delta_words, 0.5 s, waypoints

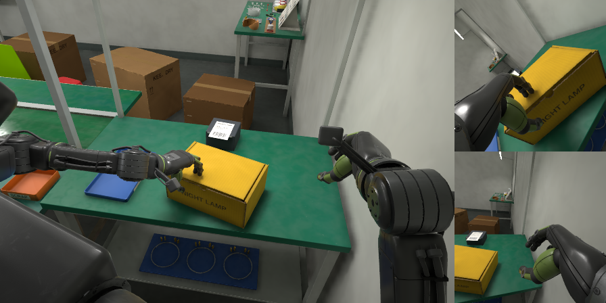R 203 338 403, -24 80 55, 57 -34 74, 40, tips 15 19 124, 24 74 126, 7 74 125, -10 40 66, -22 39 60. L -88 593 619, 19 95 24, -58 31 -75, 53, tips 15 -13 124, 24 -81 125, 6 -81 125, -10 -40 66, -21 -39 59. Base. Camera 716, 2 62 79, 100 -4 0

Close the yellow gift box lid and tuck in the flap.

R right 0 tipaway 0t500500500r500500500l500500500 L down 7 tipaway 0 open 1t500500500i500499500m500501501r500501499l500500500 B500500500
